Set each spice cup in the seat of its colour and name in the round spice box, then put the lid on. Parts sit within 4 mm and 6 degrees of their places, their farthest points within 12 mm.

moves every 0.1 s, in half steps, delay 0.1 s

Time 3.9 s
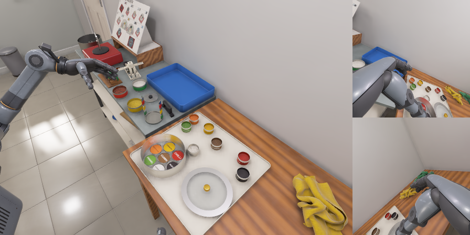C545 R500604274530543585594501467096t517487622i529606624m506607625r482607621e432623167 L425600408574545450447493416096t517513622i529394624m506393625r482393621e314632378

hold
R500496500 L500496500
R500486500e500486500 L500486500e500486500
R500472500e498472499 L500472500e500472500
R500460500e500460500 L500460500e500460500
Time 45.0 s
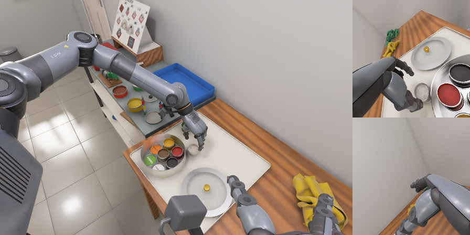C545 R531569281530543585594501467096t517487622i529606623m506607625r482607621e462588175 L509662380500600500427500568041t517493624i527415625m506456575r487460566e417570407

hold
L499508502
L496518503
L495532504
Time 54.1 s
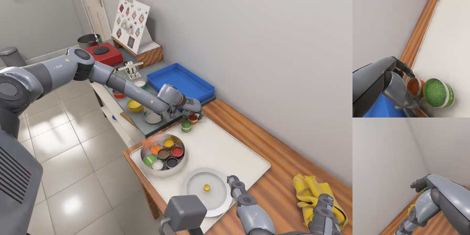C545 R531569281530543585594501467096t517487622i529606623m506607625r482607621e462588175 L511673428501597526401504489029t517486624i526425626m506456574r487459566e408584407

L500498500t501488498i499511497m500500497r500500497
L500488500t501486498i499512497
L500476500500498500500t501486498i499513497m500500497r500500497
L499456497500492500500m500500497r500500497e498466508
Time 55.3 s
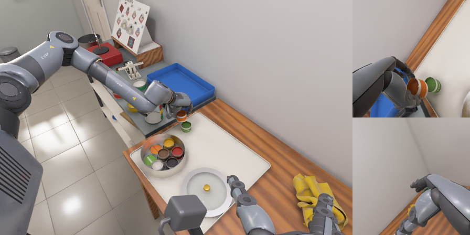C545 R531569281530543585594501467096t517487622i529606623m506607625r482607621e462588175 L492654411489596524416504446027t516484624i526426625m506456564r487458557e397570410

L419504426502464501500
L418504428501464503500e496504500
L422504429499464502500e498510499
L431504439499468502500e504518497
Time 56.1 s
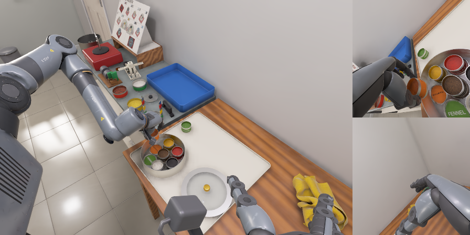C545 R531569281530543585594501467096t517487622i529606623m506607625r482607621e462588175 L465655387480596519445505417027t516484624i526426625m506456564r487458557e395574410

hold
hold
hold
L503508499501500503500
L508522497503500504500
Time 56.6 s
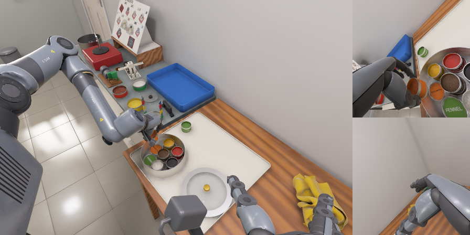C545 R531569281530543585594501467096t517487622i529606623m506607625r482607621e462588175 L465655387479596518445504416027t516484624i526426625m506456564r487458557e396575410

L509544496
L509560496502500501500
L505560498
L501552498t502490499i499510498m500499499r500499499
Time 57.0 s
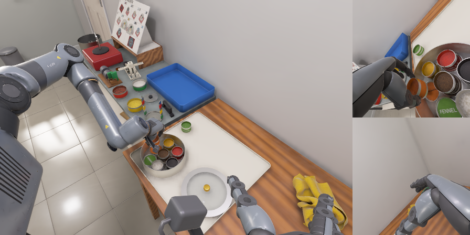C545 R531569281530543585594501467096t517487622i529606623m506607625r482607621e462588175 L467663386477595520445504416027t516484624i526426625m506456564r487458557e399582408

L498536499t501497500i500503500m500499500r500499500
L498522499t500501500i500499500m500501500r500501500
L500510500t500501500i500499500m500501501r500501501
L498504499t500502500i500498500
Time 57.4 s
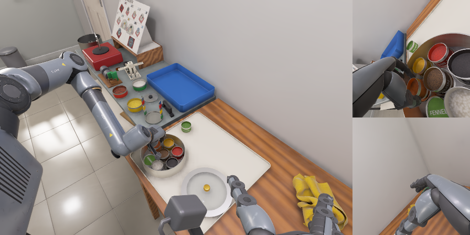C545 R531569281530543585594501467096t517487622i529606623m506607625r482607621e462588175 L467672386477595520445504416029t516486624i526425625m506456564r487458557e400587407

Lt500502500i500498500
Lt500505500i501493500m500500501r500500501
Lt500504500m500500505r500501505
Lt500502500m500501507r500501505
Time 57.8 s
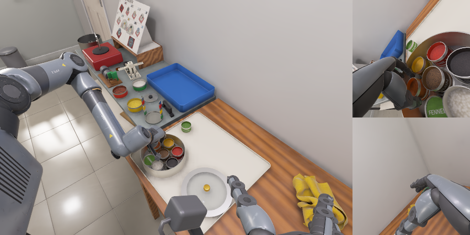C545 R531569281530543585594501467096t517487622i529606623m506607625r482607621e462588175 L467673386478595520445504417035t516489624i527420625m506456565r487458558e400588407

L500498500m500500507r500501506
L500490500m500500505r500500505
L501478498m500499503
L503460499r500500502e501474507
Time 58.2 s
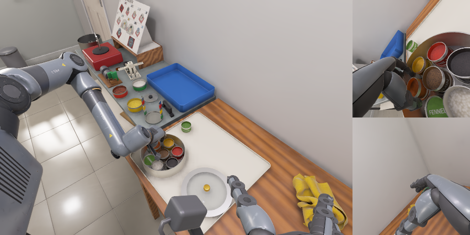C545 R531569281530543585594501467096t517487622i529606623m506607625r482607621e462588175 L467672386478595520445504417037t516490624i527417625m506457573r487460565e399587407

L502450501500502500500t500501500i500499500m500500501e497464510
L504454505500512500500m500500501
L510464507500524500500t500502500i500497500
L524472519498532499500
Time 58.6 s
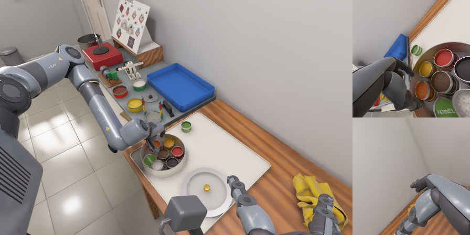C545 R531569281530543585594501467096t517487622i529606623m506607625r482607621e462588175 L467662387479595521440504420038t516491624i527417625m506456575r487460567e397578409

L538482531498536499500t501502500
L554490547498536499500
L566494555498534499500
L567498558498534499500
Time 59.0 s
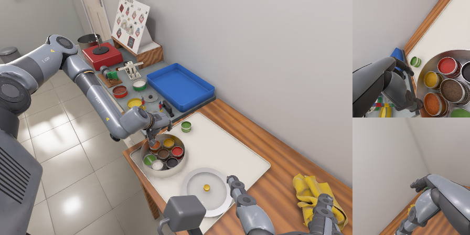C545 R530569281530543585594501467096t517487622i529606623m506607625r482607621e462588175 L475658393484596524423504436041t517493624i527414625m506456575r487460567e395573410

L565500557498534499500
L566504560498534499500
L569506561496534498500
L562510553497536496500e519504499
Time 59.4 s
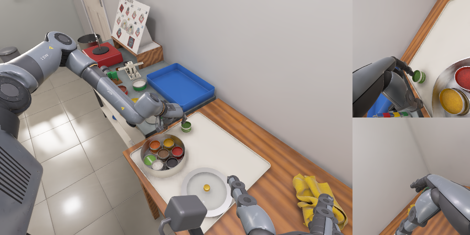C545 R531569281530543585594501467096t517487622i529606623m506607625r482607621e462588175 L492659407491596526408503460041t517493624i527414625m506456575r487460567e397571410

L548516541499536497500e519504499
L531516527498532499500
L515516515498526499500
L504510505499516497500
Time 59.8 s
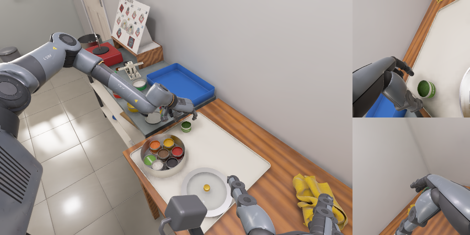C545 R531569281530543585594501467096t517487622i529606623m506607625r482607621e462588175 L501661415498596526402503481041t517493624i527414625m506456575r487460567e400572410

hold
hold
hold
L498508499
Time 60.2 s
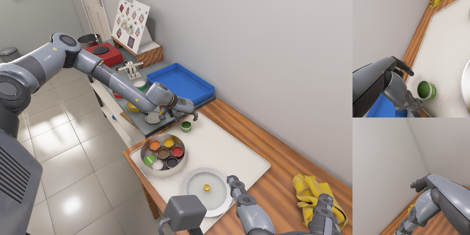C545 R531569281530543585594501467096t517487622i529606623m506607625r482607621e462588175 L502662416501597526401504488041t517493624i527414625m506456575r487460567e400572410

L496520500
L496536500
L496544500t500499500i500502500
L496540500t500496500i500504500
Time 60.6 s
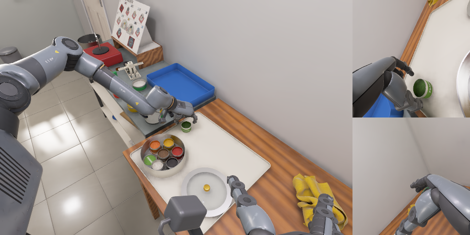C545 R531569281530543585594501467096t517487622i529606623m506607625r482607621e462588175 L501669415501597526401504488041t517493624i527415625m506456575r487460567e400577409

L497526501
L500512500i500504500
L500504500t500498500i500504500
Lt500498500i500505500
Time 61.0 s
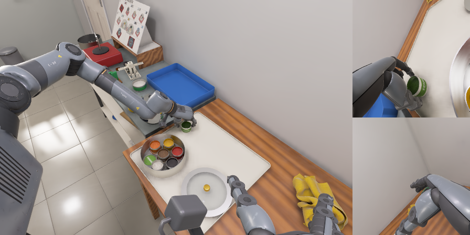C545 R531569281530543585594501467096t517487622i529606623m506607625r482607621e462588175 L501673416501597526401504488035t517489624i527419625m506456575r487460567e400579409

Lt500497500i500505500
L500500500499500502500t500497500i500505500
Lt500497500i500506500
Lt500496500i500506500
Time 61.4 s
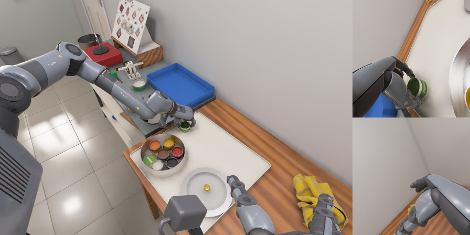C545 R531569281530543585594501467096t517487622i529606623m506607625r482607621e462588175 L501673416500597526401503488030t517487624i526425625m506456575r487460567e401579409

Lt500497500i500504499
L500498500t500492499i499508498m500500498r500500498
L500488500t501486498i499512497m500500497r500500497
L501476498500502500500m500500497r500500497
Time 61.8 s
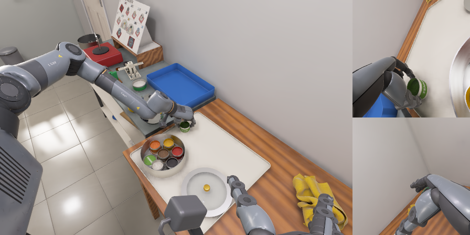C545 R531569281530543585594501467096t517487622i529606623m506607625r482607621e462588175 L501672416500597526401503488028t516486624i526427625m506456573r487460565e401579409

L500464500500506500500t502485498i499514497m500500497r500500497
L496456498500512500500m500500497r500500497
L492458494500524500500m500500497r500500497
L487464486500534500500
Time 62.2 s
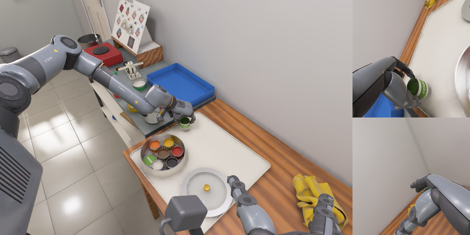C545 R531569281530543585594501467096t517487622i529606623m506607625r482607621e462588175 L500664415503597526400503498027t516485623i526427625m506456569r487460561e398572410

L478470477500538500500m500500497r500500497
L471472469499538502500
L462476460499538502500
L457478453497538501500m500500497r500499498
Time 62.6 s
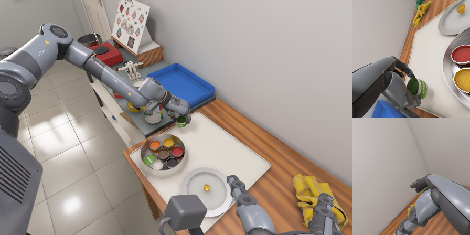C545 R531569281530543585594501467096t517487622i529606623m506607625r482607621e462588175 L494658408510597524404503527027t516485623i526427625m506456566r487460558e393562410

L454486446497536501500
L454488446500536500500
L459494453500532500500t503486498m500499499r500498499
L466494462499528502500
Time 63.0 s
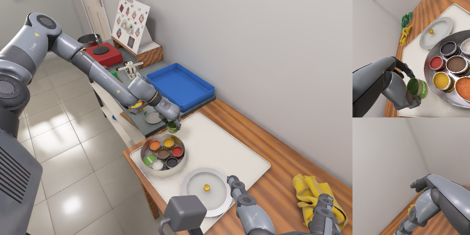C545 R531569281530543585594501467096t517487622i529606623m506607625r482607621e462588175 L485655398516597521414503551027t516485623i526427625m506456564r487458557e388555409

L470496466499526502500
L473496470499524502500
L473498470499522502500
L474496473501522503500
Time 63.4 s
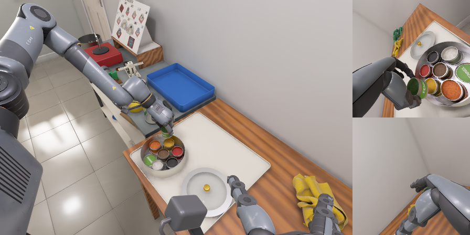C545 R531569281530543585594501467096t517487622i529606623m506607625r482607621e462588175 L479654391519597517424503565028t517485623i526427625m506455563r486457556e388548408

L467496464501526503500
L457494448499532502500e478496495
L449494439498536504500
L448494441499538502500
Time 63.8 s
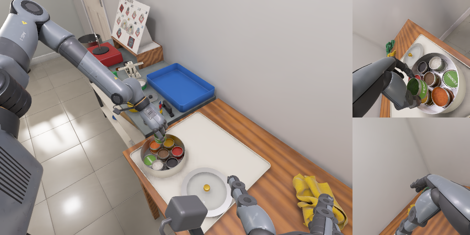C545 R531569281530543585594501467096t517487622i529606623m506607625r482607621e462588175 L471653381521597513440503580028t517485623i526427625m506455563r486457556e384546406

L456498447499538502500
L463504458499538502500
L476510474499538502500
L487512486499534502500
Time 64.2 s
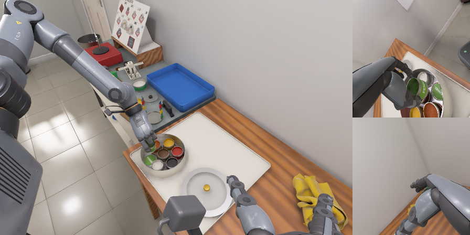C545 R530569281530543585594501467096t517487622i529606623m506607625r482607621e462588175 L463653371523597507461503592028t517485623i526427625m506455563r486457556e383546406

L496510495499524502500
L498504499
hold
hold
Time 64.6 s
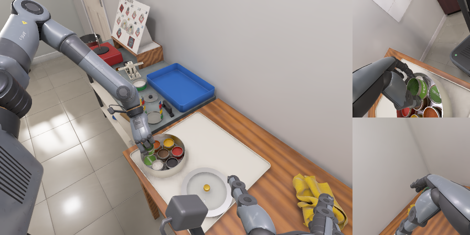C545 R531569281530543585594501467096t517487622i529606623m506607625r482607621e462588175 L462655370523597503475503597028t517485623i526427625m506455563r486457556e387546407

hold
hold
L498510504501500498500
L495524504
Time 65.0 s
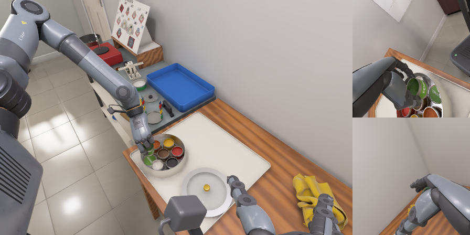C545 R531569281530543585594501467096t517487622i529606623m506607625r482607621e462588175 L462655370524597503475503597028t517485623i526427625m506455563r486457556e387546407

L495544504501500498500
L496558503
L496560503
L499552502t502489499i499511498
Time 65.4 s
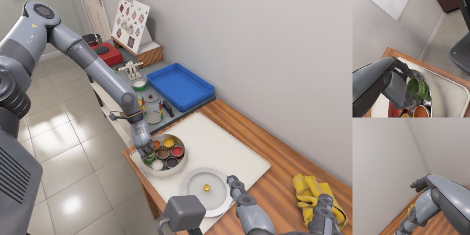C545 R531569281530543585594501467096t517487622i529606623m506607625r482607621e462588175 L461667371524597504475503597028t517485623i526427625m506455563r486457556e395550408

L500536500499500497500t501496500i500504500
L498522499t500501500i500499500
L497510501500500500500t500501500i500499500
Lt500502500i500499500
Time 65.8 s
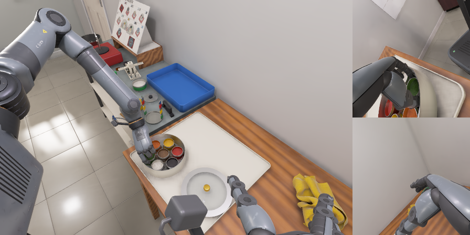C545 R531569281530543585594501467096t517487622i529606623m506607625r482607621e462588175 L461673371525597503475503597030t517487624i526425625m506455563r486457556e398554409

L500502500t500502500i500498500
Lt500505500i501493500m500500502r500501502
Lt500504500i501493500m500501505r500501505
Lt500501500m500502507r500501505
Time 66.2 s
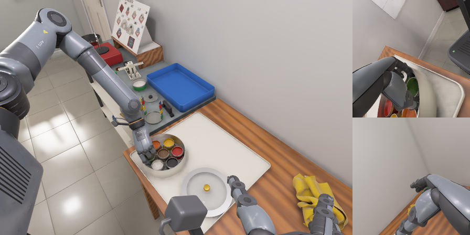C545 R531569281530543585594501467096t517487622i529606623m506607625r482607621e462588175 L461673372525597503475503597037t517491624i527420625m506456566r487458558e399554409

Lm500501507r500501505
Lm500500506r500501505
L498494499i500498499r500501505
L498484499
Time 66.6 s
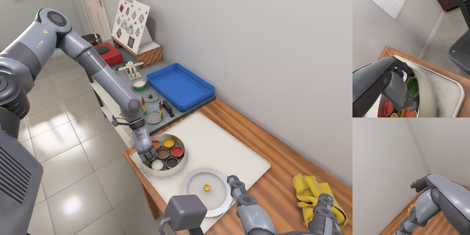C545 R531569281530543585594501467096t517487622i529606623m506607625r482607621e462588175 L461672372525597503475503597036t517490624i527418625m506457574r487459565e398553409

L500472500500498500500i500498499m500500501
L502462501496494503500i500498500
L505460498492486507500t500499500i500502500
L511466497485478510500t500494500i499507500m500500499r500500499
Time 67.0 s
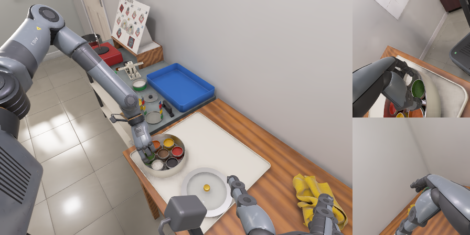C545 R531569281530543585594501467096t517487622i529606623m506607625r482607621e462588175 L461666372523597502471505596037t517490624i527416624m506457575r487459566e395551409

L517472493482472513500t500496500i500504500m500500501r500501500
L523478492482470513500t500497500i500504500m500499500
L528482485482470513500t500501500m500500501r500500501
L535486480481470515500t500501500
